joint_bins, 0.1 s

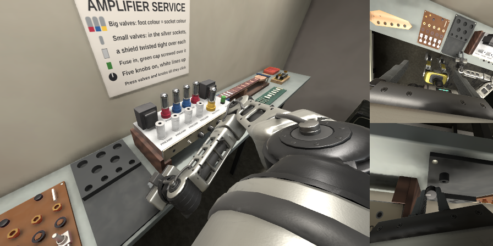R joints 57 54 -110 138 -6 -87 -95, 354 -191 34, 74 -7 -67, -15 95 -26, 24. L joints 165 9 -144 56 162 -115 26, 373 155 578, 0 0 -100, 0 -100 0, 110. Torso joints 485. Base. Head -48 38. Camera 98 -64 497, 53 -59 -61, -74 -67 0

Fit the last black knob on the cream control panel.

127 131 119 130 113 126 120 0 128 128 128 128 128 128 128 255 128 128 128 128 128 128
